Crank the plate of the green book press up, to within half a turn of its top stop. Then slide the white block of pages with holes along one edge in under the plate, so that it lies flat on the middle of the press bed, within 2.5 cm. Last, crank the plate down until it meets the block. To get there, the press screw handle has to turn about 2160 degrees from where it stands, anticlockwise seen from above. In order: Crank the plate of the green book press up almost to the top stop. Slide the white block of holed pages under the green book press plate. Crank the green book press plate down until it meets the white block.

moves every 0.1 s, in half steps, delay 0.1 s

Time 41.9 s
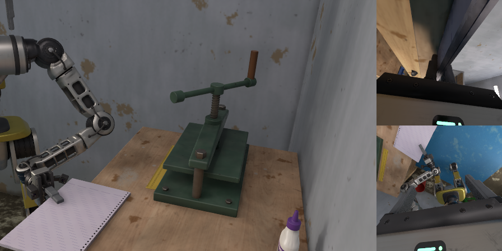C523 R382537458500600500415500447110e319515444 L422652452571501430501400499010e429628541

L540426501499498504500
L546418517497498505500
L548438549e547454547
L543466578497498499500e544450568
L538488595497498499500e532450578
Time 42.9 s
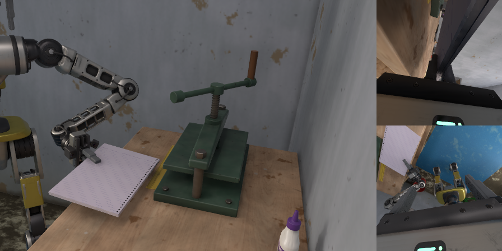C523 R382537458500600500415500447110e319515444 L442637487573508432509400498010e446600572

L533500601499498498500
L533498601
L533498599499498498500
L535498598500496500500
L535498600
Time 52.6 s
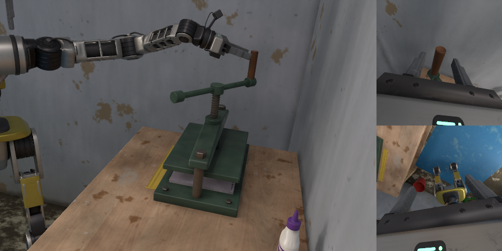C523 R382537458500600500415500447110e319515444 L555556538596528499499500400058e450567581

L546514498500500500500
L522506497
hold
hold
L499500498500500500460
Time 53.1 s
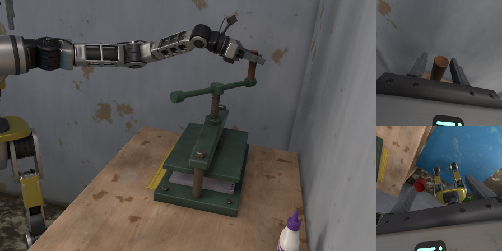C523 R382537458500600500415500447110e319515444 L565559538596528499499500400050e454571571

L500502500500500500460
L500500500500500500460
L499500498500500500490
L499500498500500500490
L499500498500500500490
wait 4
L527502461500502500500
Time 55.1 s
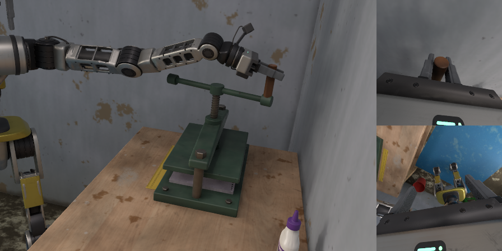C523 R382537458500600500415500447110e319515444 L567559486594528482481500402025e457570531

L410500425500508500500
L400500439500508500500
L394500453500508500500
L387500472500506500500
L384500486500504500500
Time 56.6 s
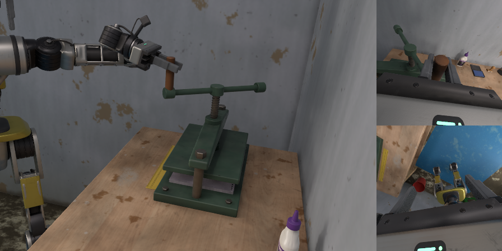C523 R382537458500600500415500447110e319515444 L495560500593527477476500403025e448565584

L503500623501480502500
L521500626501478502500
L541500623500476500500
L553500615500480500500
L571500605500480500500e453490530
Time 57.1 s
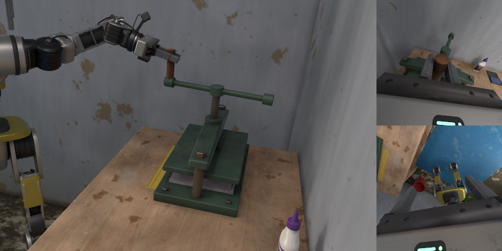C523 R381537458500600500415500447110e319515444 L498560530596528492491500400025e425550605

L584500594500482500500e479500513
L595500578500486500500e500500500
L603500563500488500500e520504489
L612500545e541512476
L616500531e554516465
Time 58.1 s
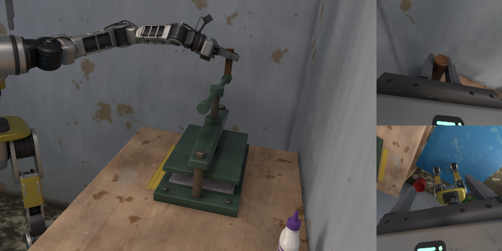C523 R382537458500600500415500447110e319515444 L549561549596528502502500400025e441559592

L592496434499504498500
L578498417499506498500
L563498405499508498500
L549498393499508498500
L532500382500510500500
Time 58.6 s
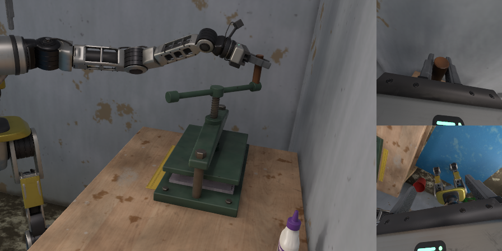C523 R382537458500600500415500447110e319515444 L573561527596528495495500400025e458572552

L511498374500510500500
L493498372500510500500
L475498373500510500500
L460498379499508498500
L442498389499508498500
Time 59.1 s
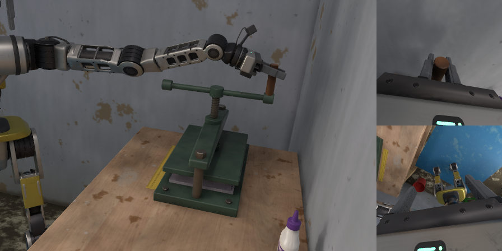C523 R382537458500600500415500447110e319515444 L573562497595528486485500401024e457568531

L428498397500510500500
L416498412500508500500e499534517
L403498425500508500500
L396498442500508500500
L391498458500508500500
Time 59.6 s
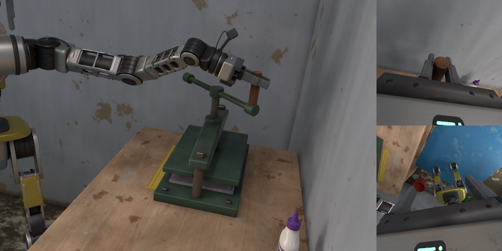C523 R382537458500600500415500447110e319515444 L552562473593528477476500403025e458577536

L384498475500506500500
L380498489500504500500
L383498509500504500500
L387500523
L392500542
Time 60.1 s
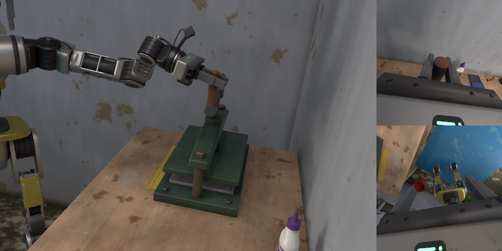C523 R382537458500600500415500447110e319515444 L523562471592527472471500404025e458581550

L398500555
L408500571500496500500
L418500582500494500500
L433500596501490502500
L447500606501488502500
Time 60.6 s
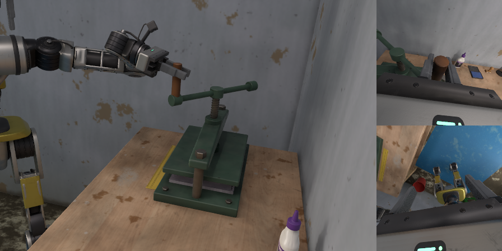C523 R382537458500600500415500447110e319515444 L500562489593527474473500404024e453573573

L464500615501484502500
L483500621500480500500e416400608
L506500625500478500500e406420592
L524500623500478500500e406442578
L548500619501478502500e420462556
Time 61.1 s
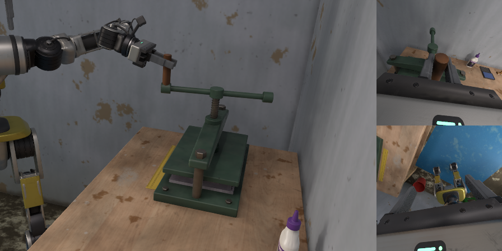C523 R381537458500600500415500447110e319515444 L494562519595527486486500401025e431550600

L560500604501480502500
L547500566500488500500
hold
hold
hold
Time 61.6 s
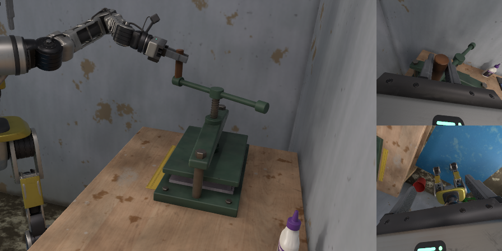C523 R382537458500600500415500447110e319515444 L503562536596528496496500400025e422547605

L537500534500494500500
L570500565500488500500
L596500573500488500500e504504499
L602500561500492500500e522512491
L609500544500492500500
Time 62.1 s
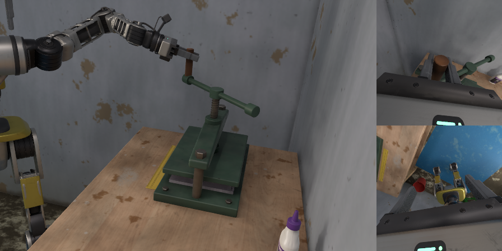C523 R382537458500600500415500447110e319515444 L515563546596528501501500400025e421547606

L613498528
L614498508499498498500
L616498493499498498500
L613496473499502498500
L608496456499504498500
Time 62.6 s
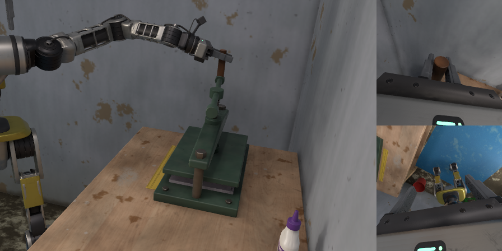C523 R382537458500600500415500447110e319515444 L547563550596528503503500400024e441556592

L597496438499506498500
L585498427499504498500e574598366
L572498411499508498500e555562355
L560500396500510500500e538518355
L543500382500508500500
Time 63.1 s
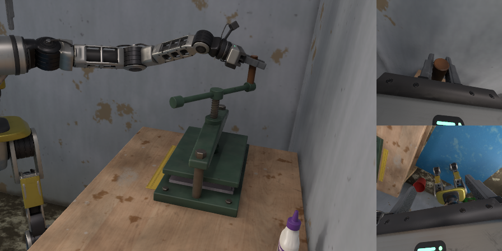C523 R382537458500600500415500447110e319515444 L571563533596528496496500400025e457574559

L527500373500508500500
L507498367499512498500
L486498370500512500500
L469498373500510500500
L454496380500508500500
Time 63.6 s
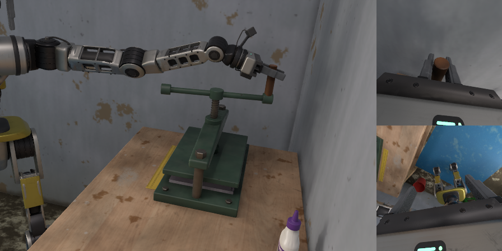C523 R382537458500600500415500447110e319515444 L575564502595528487486500401025e458569533

L439496392499510498500
L427496400499510498500
L413496415500508500500
L401498425500508500500
L395498444499508498500
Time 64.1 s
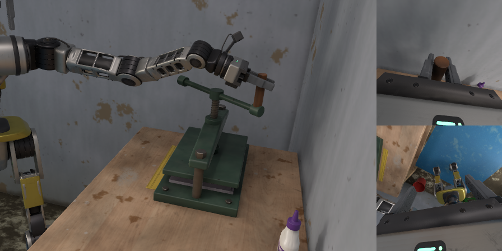C523 R382537458500600500415500447110e319515444 L557564476594528479478500403024e457578534

L389498459500508500500
L385498477500506500500
L382498493500504500500
L384498511500504500500
L387498527
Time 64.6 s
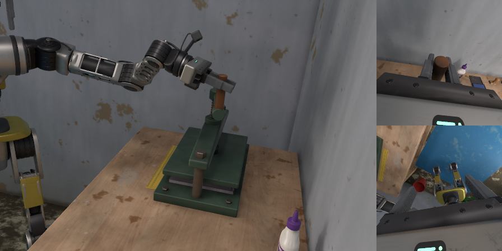C523 R382537458500600500415500447110e319515444 L528564470592527473472500404025e457584546

L392498544
L399498559
L411498574500496500500
L421498587500490500500
L439498600501488502500
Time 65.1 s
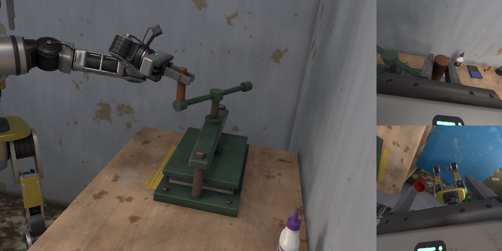C523 R382537458500600500415500447110e319515444 L504564483592527472471500404025e456581563

L452498609501486502500
L472498619500482500500e425370622
L490498623500480500500e406378605
L511498629500478500500e398408587
L530498627500476500500e405440569
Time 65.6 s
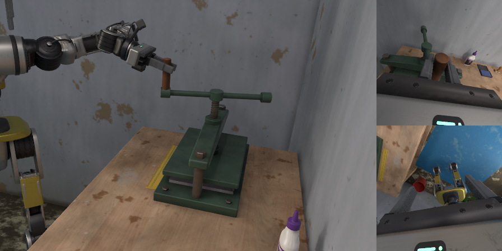C523 R381537458500600500415500447110e319515444 L493564513595528483482500402025e434549597

L548500619500478500500e418462552
L558500611500480500500e438478535
L576500601500482500500
L588500589500484500500
L597500571500488500500
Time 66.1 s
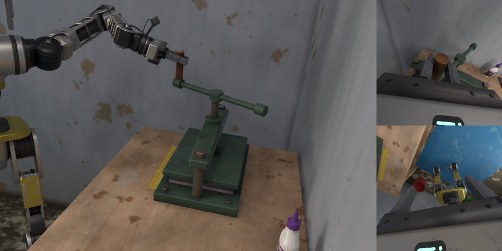C523 R382537458500600500415500447110e319515444 L508565542596528498498500400024e420543605

L606500558500490500500e531514485
L613500541499492498500
L616498525
L618498505
L618498488500498500500
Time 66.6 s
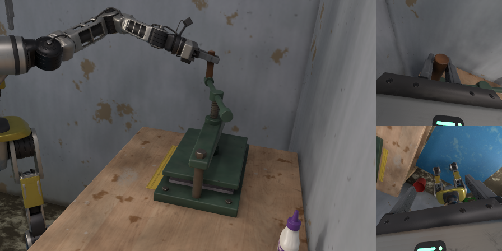C523 R382537458500600500415500447110e319515444 L536565552596528503503500400025e432548598

L613496471499504498500
L606494456499506498500
L599496442499504498500
L589498431499502498500e574614362
L574500419499504498500
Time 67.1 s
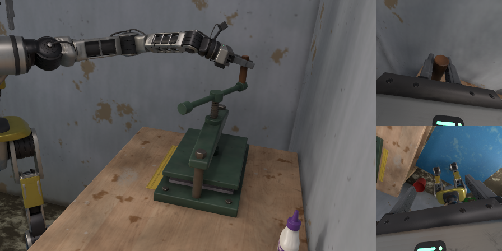C523 R382537458500600500415500447110e319515444 L563565539596528498498500400024e453573573

L565500403500506500500
L548502389500508500500
L528502381500512500500
L508500377499512498500
L489500373500510500500
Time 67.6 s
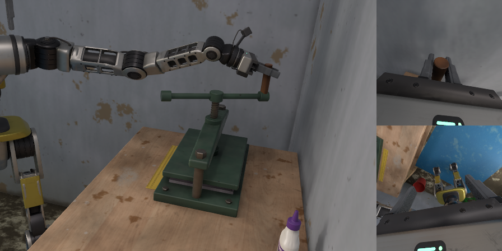C523 R382537458500600500415500447110e319515444 L576565514596528491490500400024e459571540

L470500371500510500500
L453500379500510500500
L436500390500510500500
L425500401500510500500
L410500414500508500500
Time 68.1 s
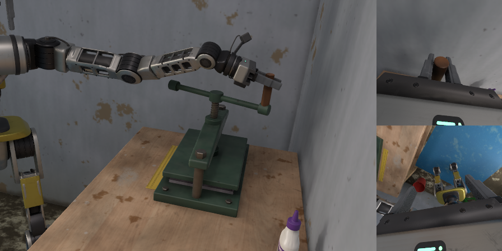C523 R382537458500600500415500447110e319515444 L566566484594528481480500402025e457576532

L402500427500508500500
L394500447500508500500
L388500461500506500500
L386500479500504500500e496532533
L385500496500506500500
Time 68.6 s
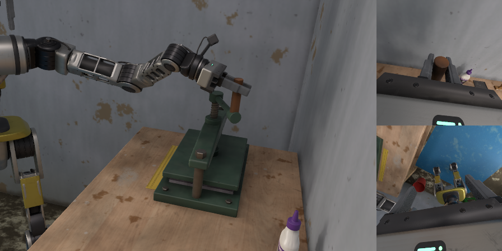C523 R382537458500600500415500447110e319515444 L539566469593528474473500404025e457585540

L388500518
L397500532
L435500528
L477500512
hold
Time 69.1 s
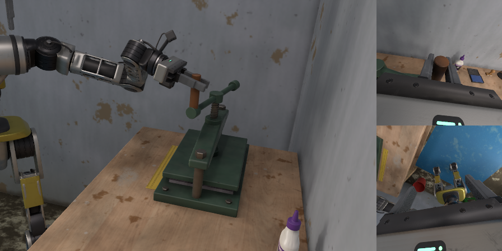C523 R382537458500600500415500447110e319515444 L515566474592527472471500404024e456587551

hold
L462498525
L425500554
L415500579500496500500
L427500590500490500500
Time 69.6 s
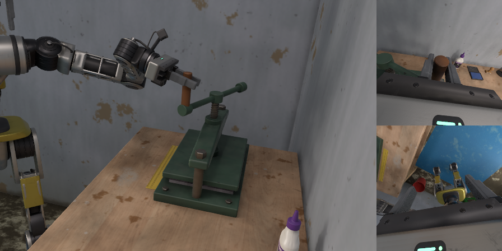C523 R382537458500600500415500447110e319515444 L506566481592528472471500404025e455583563

L447500589500490500500
L461498585500490500500
L471498590502486499500e443366595
L484498604502484499500e422382589
L498500621500480500500e406408586
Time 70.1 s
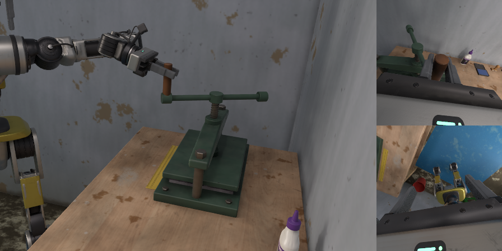C523 R382537458500600500415500447110e319515444 L494566504594527479478500402025e442554590

L519500627500478500500
L539500624500478500500
L553500615500478500500
L568500604500480500500
L581500593500482500500e478498511
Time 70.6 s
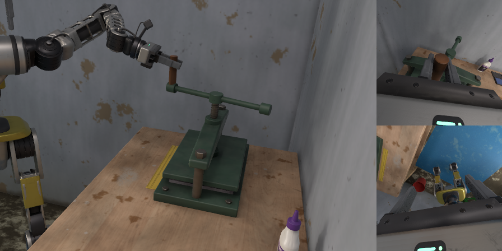C523 R381537458500600500415500447110e319515444 L499566532596527493493500400025e422542603

L594500580500484500500e504508501
L601500563500490500500e521512493
L609500550500492500500e540514480
L614500534500492500500e556522471
L616500514e566534463
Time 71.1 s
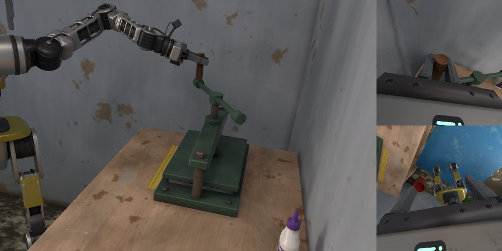C523 R382537458500600500415500447110e319515444 L526567551596528503503500400025e426544601

L617498497
L616498481499500498500
L612496463501504497500
L602496451499502498500
L591498443499504498500
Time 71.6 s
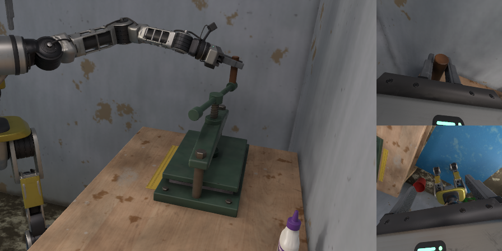C523 R382537458500600500415500447110e319515444 L553567547596528501501500400025e443556589

L580500436499504498500e563606365
L568502420500506500500e547554356
L561502404500506500500e534508356
L546502390500508500500e519486367
L528502381500508500500
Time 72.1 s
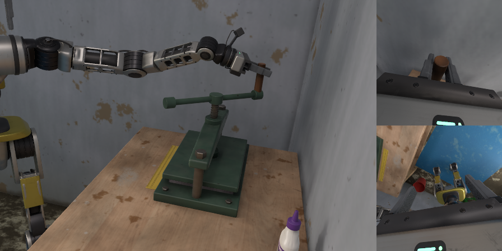C523 R381537458500600500415500447110e319515444 L573567523596528494494500400025e458575550

L505500376500510500500
L486500374500510500500
L467500376499510498500
L450500380499512498500
L434500391500512500500
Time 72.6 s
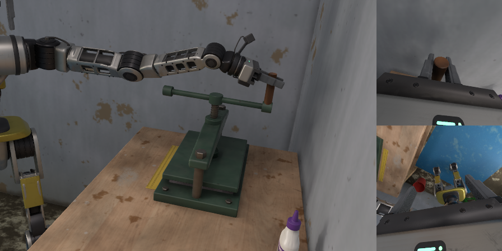C523 R382537458500600500415500447110e319515444 L572567493595527485485500401024e458573533

L422500404500510500500
L410500418500508500500
L400500434500508500500
L393500451500508500500
L387500466500506500500
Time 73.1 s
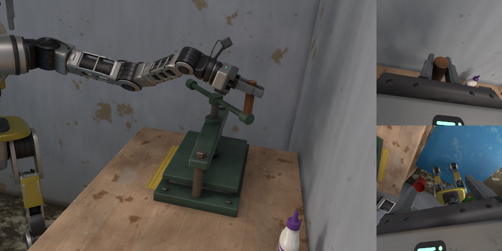C523 R382537458500600500415500447110e319515444 L549568472593527476475500403025e457583538

L383500484500504500500
L384500499500506500500
L387500516
L389500533
L395500552
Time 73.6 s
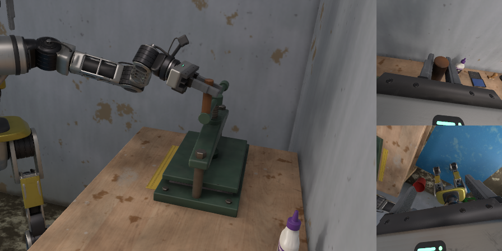C523 R382537458500600500415500447110e319515444 L522568471592527472471500404025e457586549

L403500564
L417500580501496502500
L429500591501490502500
L446500598501488502500
L458500602500488500500
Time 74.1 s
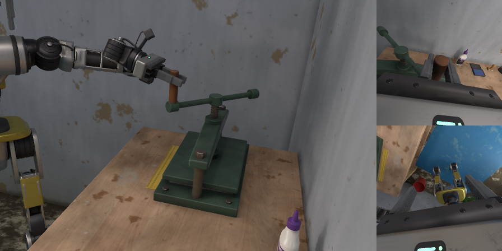C523 R382537458500600500415500447110e319515444 L498568492593527475474500403024e451571578

L476500613500484500500e418358603
L494500620500480500500e406388586
L514500626501478502500e404422572
L533500626501476502500
L550500618500476500500
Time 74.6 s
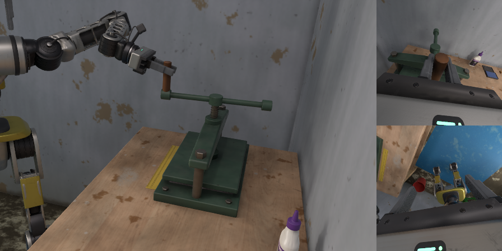C523 R382537458500600500415500447110e319515444 L495568521595528487487500401025e427543600

L563500608500480500500
L578500596500484500500
L593500585500484500500
L600500566500488500500e519512494
L606500553500488500500e537520486
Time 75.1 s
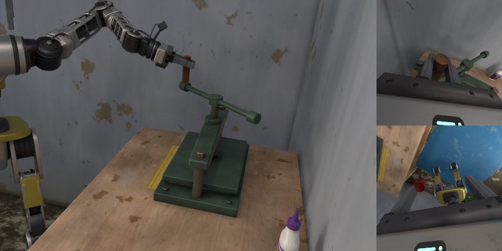C523 R382537458500600500415500447110e319515444 L514569546596528501501500400025e421540603

L611500535e549524477
L614500519e561530467
L618498501499500498500
L617498484
L611496465499502498500
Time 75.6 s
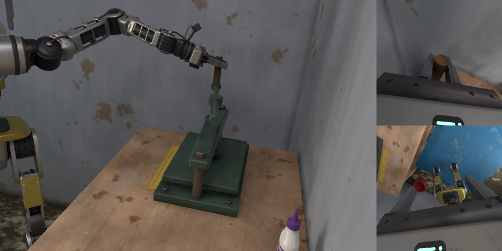C523 R382537458500600500415500447110e319515444 L540569551596528503503500400024e433547597

L603494449499504498500
L591494438499506498500
L575498435499504498500e565626377
L565498422499506498500e547578362
L558500403500506500500
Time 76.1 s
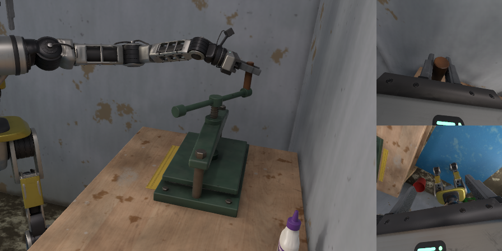C523 R381537458500600500415500447110e319515444 L567569536596528498498500400024e455577566

L544500384500510500500
L524500376499512498500
L501498371499512498500
L480498370500512500500
L473498399500508500500
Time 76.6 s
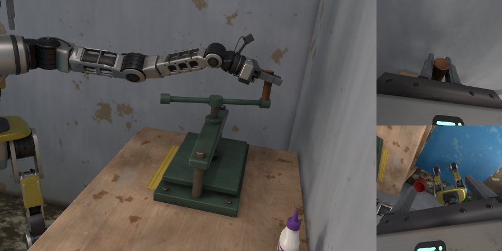C523 R382537458500600500415500447110e319515444 L576570508595528490489500401025e458573537

L479498450
hold
L494496500
hold
hold
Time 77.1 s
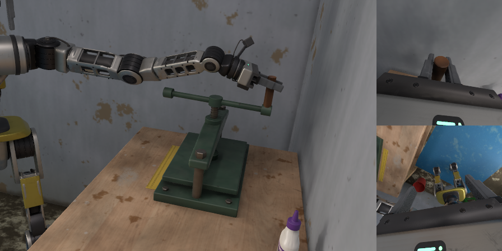C523 R382537458500600500415500447110e319515444 L573570498595528487487500401025e458574534

L482498472499504498500
L464498430499508498500
L442498401500510500500
L427498400500510500500
L414498413500510500500
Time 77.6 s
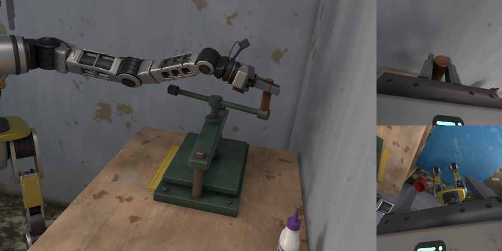C523 R382537458500600500415500447110e319515444 L565570485594528482481500402025e457579533

L404498427500508500500
L396498442500506500500
L389498457499508498500
L382498476499508498500
L382498493500506500500
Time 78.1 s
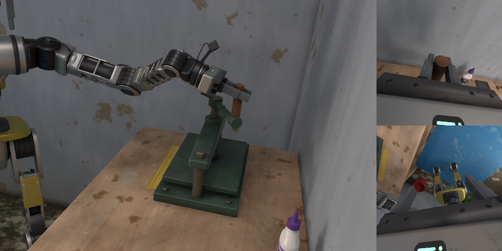C523 R382537458500600500415500447110e319515444 L539570470593527474473500404025e456588541

L384500511
L387500527
L397500540
L416500547e495496554
L437500546
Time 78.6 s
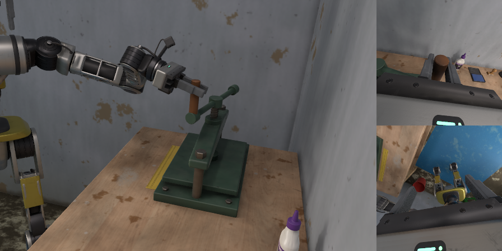C523 R382537458500600500415500447110e319515444 L512570476592527471470500405024e455588557

L451498544500496500500
L465498541500494500500
L474498536
L482498529
L490498520501494502500
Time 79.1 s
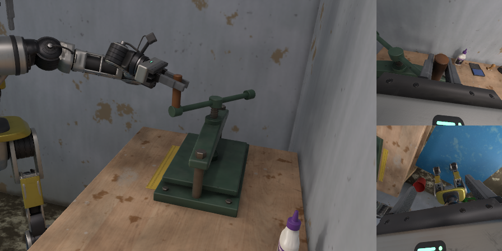C523 R382537458500600500415500447110e319515444 L502570485592527472471500404025e454584567

L495498516501496502500
hold
L496498514
L496498514500498500525
L497500509
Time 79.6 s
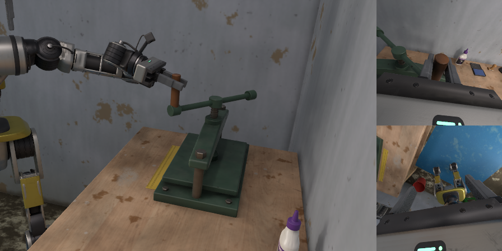C523 R382537458500600500415500447110e319515444 L502570486593527475474500404036e454584566

L499498498500500500527
L489490491
L466472501500500500512
L453444511499506496500
L453420511496514489505
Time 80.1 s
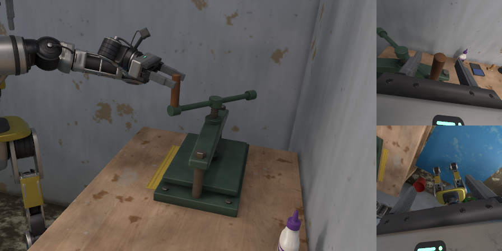C523 R382537458500600500415500447110e319515444 L497566487593527474473500404075e454585564

L464412506495520485500
L477418499492522484500
L489442497494516487500
L496474499497508492500
hold
